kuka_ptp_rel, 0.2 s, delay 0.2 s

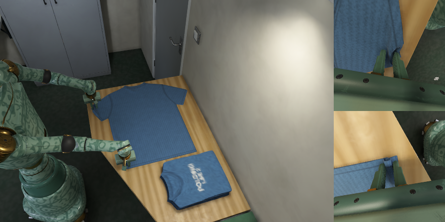R joints 47 -19 41 57 -6 -103 104, 541 -237 14, 0 1 -100, -100 3 0, 18. L joints 30 37 -42 91 79 -108 -23, 433 276 14, 0 0 -100, -100 2 0, 18. Torso joints 411. Base. Camera 471 -953 1381, 25 59 -77, 94 -33 5

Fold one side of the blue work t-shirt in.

R: PTP_REL {A1 0.08, A2 0.06, A3 0.06, A4 -0.17, A5 0.11, A6 0.08, A7 -0.03}
R: GRIP(12.1)
L: PTP_REL {A1 0.12, A2 -0.07, A3 -0.06, A4 -0.19, A5 0.08, A6 -0.12, A7 -0.05}
L: GRIP(11.8)
